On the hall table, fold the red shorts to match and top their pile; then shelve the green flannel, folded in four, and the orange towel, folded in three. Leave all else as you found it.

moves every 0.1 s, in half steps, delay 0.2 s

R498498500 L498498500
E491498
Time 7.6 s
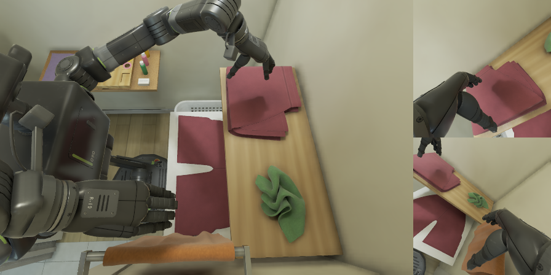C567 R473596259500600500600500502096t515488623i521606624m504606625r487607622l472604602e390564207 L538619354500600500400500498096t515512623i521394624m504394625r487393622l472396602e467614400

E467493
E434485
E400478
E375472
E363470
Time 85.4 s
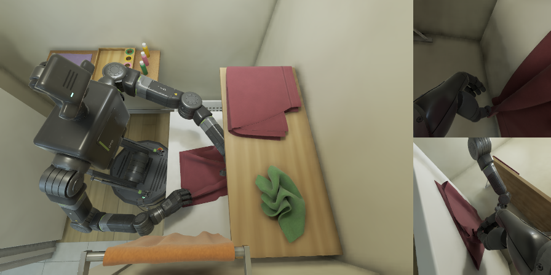C567 R484738276564573523548438562000t519551620i521561626m504552624r487551622l472552609e371741250 L575728300558575533451500587035t515478624i521428625m504428625r488428622l472425609e488684367

R494498501t501523486i498476490
R490498501t499511494i499484494m500500499r500505500l499505500
R490496499t496489502i497499498m500510501r500514501l499512500
R491496495498502500500t495475504i494509499m500514501r500518500l500517500
R499498492494504505500t497472505i497510499m500516502r500513499
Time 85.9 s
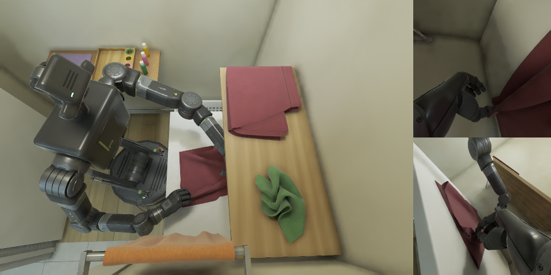C567 R484738276564573523548438562000t520551620i527559626m505553624r487551622l472553609e370741250 L575728300558575533451500587035t515478624i521428625m504428625r488428622l472425609e488684367

R505498489491508507500t498479503r500507499l501508500
R505496488489510509500t499492500i500504500m500504500
R501496484487510509500t500499500l500502500
R496496482487510509500m500499500
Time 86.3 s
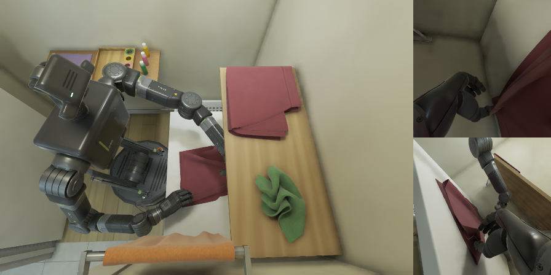C567 R483738274563575519551442563029t515525625i521569625m504569625r487569621l472570609e370740249 L575728300558575533451500587035t515478624i521428625m504428625r488428622l472425609e488684367

R496496480487510509500t500501500
R496496480489512509500
R498496478491512511500
R498496476491512509500
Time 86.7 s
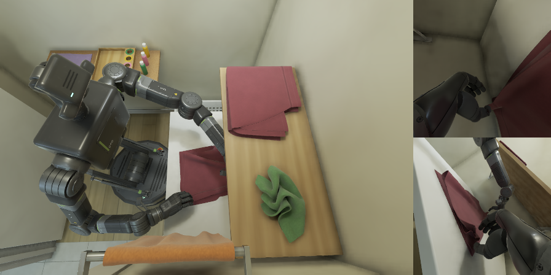C567 R483738269559581508559451564031t515524624i521570625m504569625r487570621l472572609e371740247 L575728300558575533451500587035t515478624i521428625m504428625r488428622l472425609e488684367

R500496474491514509500
R498496478491514509500
R499494484493514509500
R497492492495514507500
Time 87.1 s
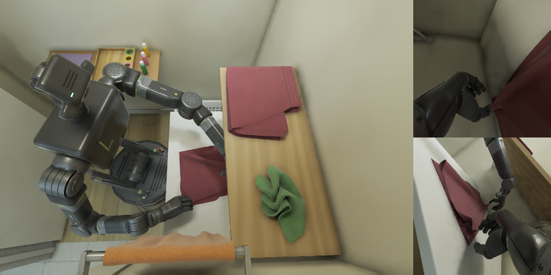C567 R483738263552585496569460560031t515524624i521570625m504569625r487570621l472572609e374740246 L575728300558575533451500587035t515478624i521428625m504428625r488428622l472425609e488684367

R498490498496514504500
R496486500500514502500
R496480502502514500500
R496472502504516500500
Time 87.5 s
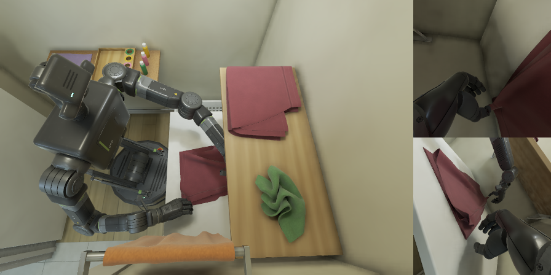C567 R482737261548587489575465555031t515524624i521570625m504569625r487570621l472572609e375741248 L575728300558575533451500587035t515478624i521428625m504428625r488428622l472425609e488684367

R496466502504514500500
R496462502502514500500
R496462502502514498500
R496474502
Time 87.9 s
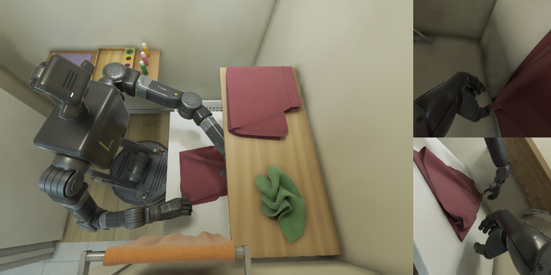C567 R482732261547587487581464547031t515524624i521570625m504569625r487570621l472572609e378742251 L575728300558575533451500587035t515478624i521428625m504428625r488428622l472425609e488684367

R498488502
R498496502500500500500
hold
hold
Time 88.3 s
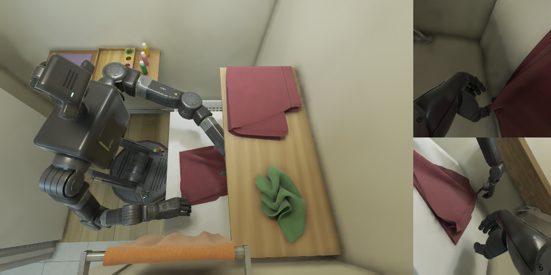C567 R481727261547587485583462541031t515524624i521570625m504569625r487570621l472572609e380743252 L575728300558575533451500587035t515478624i521428625m504428625r488428622l472425609e488684367

hold
hold
R501496506
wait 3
L504500502500498498500t500503500i500497500m500497500r500497500l500497500
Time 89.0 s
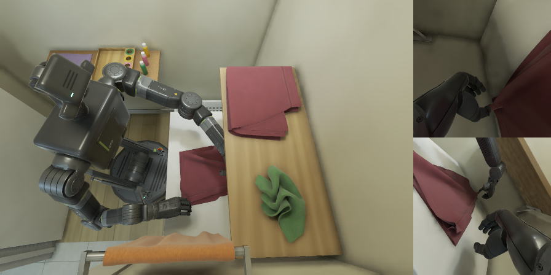C567 R482727261547587485583462541031t515524624i521570625m504569625r487570621l472572609e381743252 L575728300558575533451500587035t515478624i521428625m504428625r488428622l472425609e488684367

L510504499500496498500t500509500i500491500m500492500r500491500l501494500
L512506497500496498500t500514500i500486500m500487500r500487500l500487500
L512504499500496498500t500517500i500483500m500484500r500485500l500484499
L512502499502496498500t500518500i500483500m500483500r500483500l500484497
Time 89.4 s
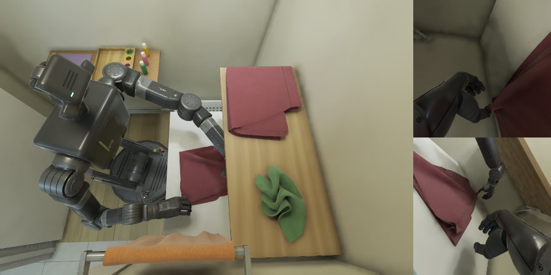C567 R482727261547587485583462541031t515524624i521570625m504569625r487570621l472572609e381743252 L576729299558574534450500587046t515483624i521423626m504423625r488422622l473421609e487684365

L512500501502496498500t500514500i500486500m500486500r500486500l500489496
L512500499500496498500r500490500l500494497
L512500503500496498500
L510500501502496498500t500501500
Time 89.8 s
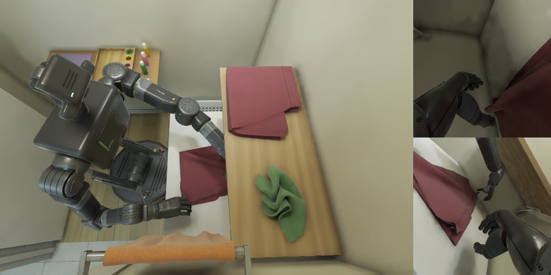C567 R482727261547587485583462541031t515524624i521570625m504569625r487570621l472572609e381743252 L579730299558573536447500585087t515504625i521402626m504403625r487403622l472403606e485683359

L508498501502496498500
L506498501
L504496504500498498500
hold
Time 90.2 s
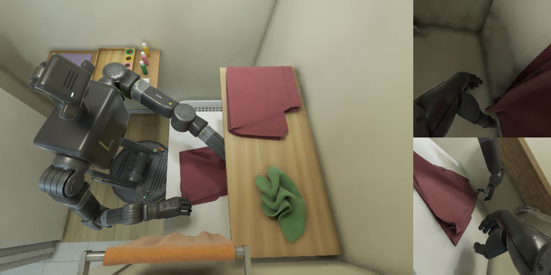C567 R482727261547587485583462541031t515524624i521570625m504569625r487570621l472572609e381743252 L581731299558572538445500584090t515506624i521400626m504401625r487400622l473404606e480681348

hold
L498498504
hold
hold
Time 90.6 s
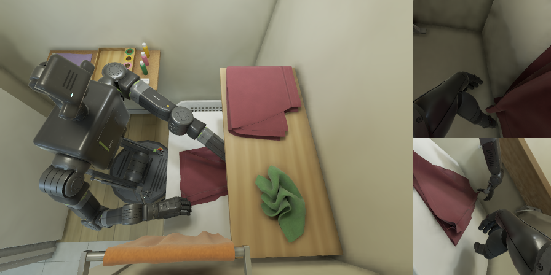C567 R482727261547587485583462541031t515524624i521570625m504569625r487570621l472572609e381743252 L582731299558572538445500583090t515506624i521400626m504401625r487400622l473404606e479680345

hold
L494484503494496501500t500497500i500502500m500503500r500502500l500503502
Re505502506 L488474505488494503500t500492500i500508500m500508500r500507500l500509503e541506577
L485464507484492503500t500489500i500511500m500512500r500511500l500511502
L482474518483490508500t500489500i500510500m500512500r500511500l500510501
L487460513480490506500t500489500i500510500m500512500r500511500l500511500
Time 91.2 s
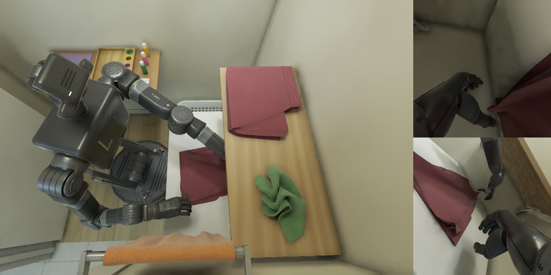C567 R481727261547587485583462541031t515524624i521570625m504569625r487570621l472572609e381743253 L581728298557574536443504582079t515500625i521406626m504406625r487404622l473410609e484681355

L487472511480490506500t500489500i500510500m500512500r500511500l500512500
L489480515480490506500t500490500i500511500m500512500r500511500l500512500e514494539
L496488518480490506500t500491500i500511500m500512500r500512500l500512500
L500492524478492506500t500490500i500513500m500512500r500512500l500512500
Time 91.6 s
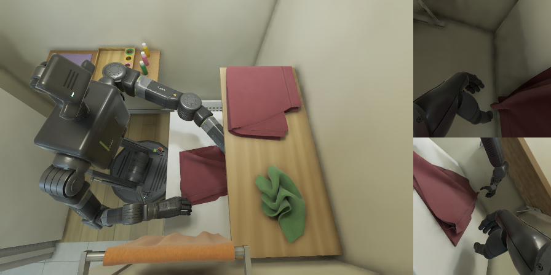C567 R482727261547587485583462541031t515524624i521570625m504569625r487570621l472572609e381743253 L578723300552580531437511577055t515488625i521417626m504420625r488417622l473423609e488680364

L503498528479492508500t500490500i500514500m500512500r500513500l500505500
L505498536478492506500t500489500i500514500m500508500r500513500l500505500
L505500538478490506500t500488500i500507500m500506500r500506499
L506500540478490506500t500496499i500504499m500502499r500505499
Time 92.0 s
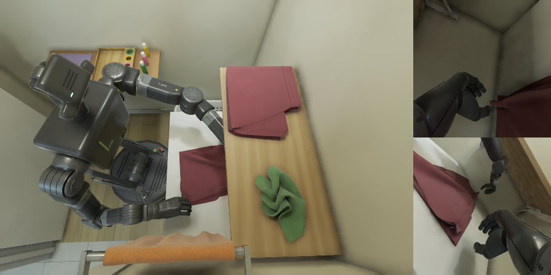C567 R482727261547587485583462541031t515524624i521570625m504569625r487570621l472572609e381743253 L578722305545587521431519570024t515475625i521435626m504437626r487434622l473437609e490681374

L506502540478492506500t501486495i499509497m500506498
L507504537478492506500t500498500i500502500m500501500r500502500
L507504531478490506500t501490497i500505498m500502499
L506504522478492506500t502485495i500507497m500503499
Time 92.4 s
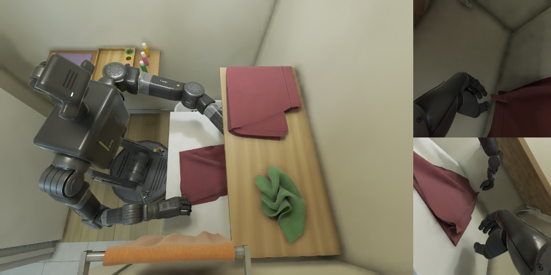C567 R482727261547587485583462541031t515524624i521570625m504569625r487570621l472572609e381743253 L579723311541590511427525563009t515466623i521443625m504441625r487440621l472439609e491683381

L505506514482492504500t500504501i500497500m500499500
L503512508488494503500t500505502i500497501m500499501
L502520504492496501500t499508503i500496502m500497502
L502528502494496501500m500499501
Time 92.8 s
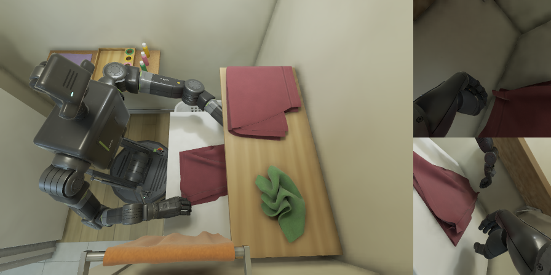C567 R482727262547587485583462541031t515524624i521570625m504569625r487570621l472572609e381743253 L581724316537593500422531554000t516459622i521445624m504443624r488441621l472439609e490687386

L502532500494496501500
L500534500494496501500
L500530502494498501500
L500524500496498500500
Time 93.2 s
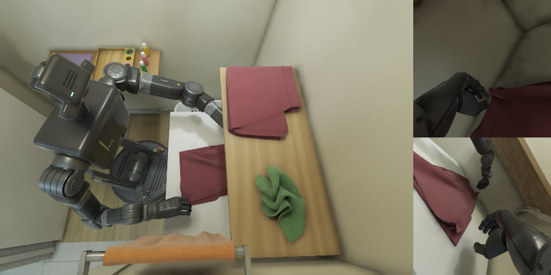C567 R482727261547587485583462541031t515524624i521570625m504569625r487570621l472572609e381743253 L582730316536593497420533551008t515465624i521442626m504442625r488441621l472439609e489690385

L502518498496498500500
L501512490
L502506482
L502506474
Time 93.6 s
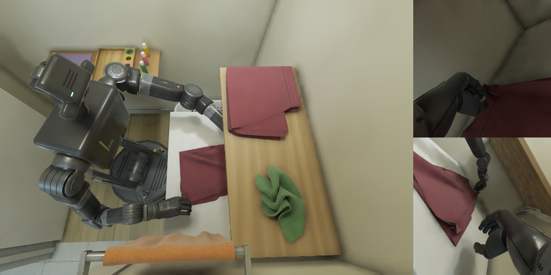C567 R482727262547587485583462541031t515524624i521570625m504569625r487570621l472572609e381743253 L582735315536593495419534548008t515465624i521442626m504442625r488441621l472439609e488693384

L501506468
L501506468
L503504470
L502506474
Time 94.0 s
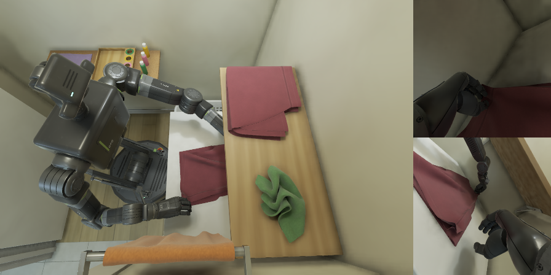C567 R482727261547587485583462541031t515524624i521570625m504569625r487570621l472572609e381743253 L583738309536593494419534548008t515465624i521442626m504442625r488441621l472439609e487692375

L502506474
L500506480
L499500488500500498500
hold
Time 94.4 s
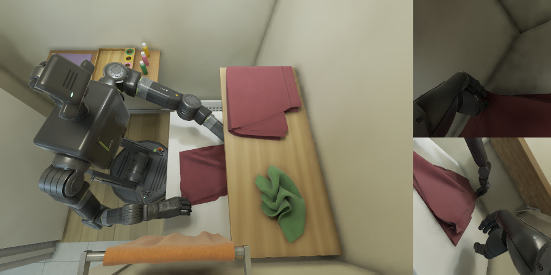C567 R482727261547587485583462541031t515524624i521570625m504569625r487570621l472572609e381743253 L584739304536593494419534548008t515465624i521442626m504442625r488441621l472439609e486690365

hold
Lt501500500
hold
L498500502
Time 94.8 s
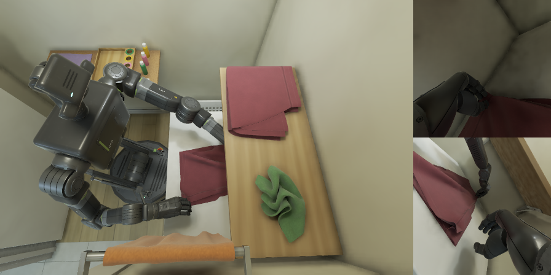C567 R482727261547587485583462541031t515524624i521570625m504569625r487570621l472572609e381743253 L584740303536593494419534548008t515465624i521442626m504442625r488441621l472439609e485690365

hold
L500502502
L500502500
L500502500
L500502502
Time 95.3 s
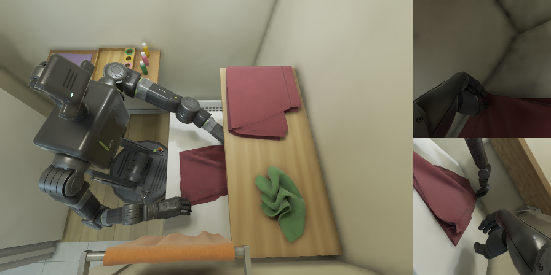C567 R482727261547587485583462541031t515524624i521570625m504569625r487570621l472572609e381743253 L584740303536593494419534548008t515465624i521442626m504442625r488441621l472439609e485690363

L500502504
hold
L498502502
hold
